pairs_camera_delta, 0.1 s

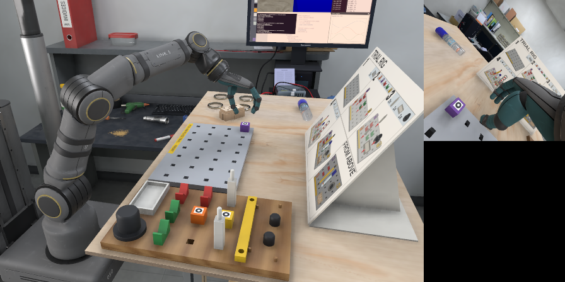R 92 -88 943, 18 91 38, 96 -8 -27, 35, tips 13 15 104, 18 62 105, 3 63 105. Base. Camera 438, -1 -90 -44

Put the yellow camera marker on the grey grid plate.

position x=-13 y=+21 z=-72 rotation rx=+0.3 ry=-0.5 rz=+1.0 grip=+1 thumb thumb_x=+0 thumb_y=-1 thumb_z=+0 index index_x=+0 index_y=+0 index_z=+0 middle middle_x=+0 middle_y=+0 middle_z=+0 | base forward=+0 left=+0 turn_left=+0.0
